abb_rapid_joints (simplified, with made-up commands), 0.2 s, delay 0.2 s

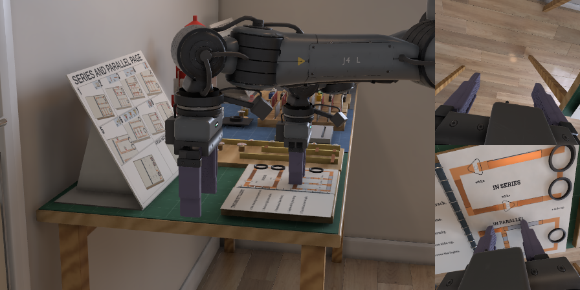R joints -6 4 -32 87 9 -81 24, 331 -80 36, 0 -3 -100, -1 -100 3, 46. L joints 5 2 24 91 0 -97 -24, 430 419 146, 0 0 -100, 0 -100 0, 94. Torso joints 716. Base. Camera 214 1330 466, 20 -95 -25, -98 -20 0
T_ROB_R: MoveAbsJ [-6.0,3.8,-32.5,87.3,9.2,-81.3,24.3], v10, fine, tool0;
T_ROB_R: g_MoveTo 45.7;
T_ROB_L: MoveAbsJ [5.1,2.2,23.9,91.4,0.0,-97.0,-24.0], v10, fine, tool0;
T_ROB_L: g_MoveTo 94.0;
Set_torso [715.7];
Set_base [0.0,0.0,0.0];

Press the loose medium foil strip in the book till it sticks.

T_ROB_R: MoveAbsJ [-5.9,4.0,-33.0,86.7,9.5,-80.7,24.6], v20, fine, tool0;
